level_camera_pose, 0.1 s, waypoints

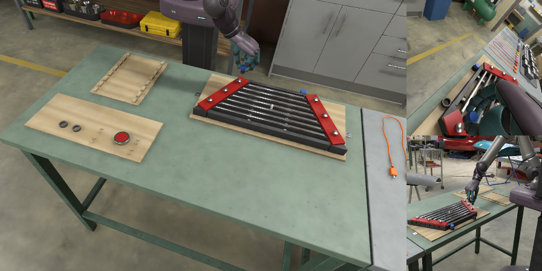R 165 545 768, 0 100 0, 98 0 -18, 12, tips 15 32 124, 24 59 125, 6 60 125, -10 43 56, -22 42 51. Base. Camera 1525, 3 77 63, 100 -4 0
R541636442500600500598500482012t500500500i500500500m500500500r500500500l500500500 B500500500

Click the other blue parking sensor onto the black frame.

R553647450501600500600499493001t501519493i498490497m500490496l501499501
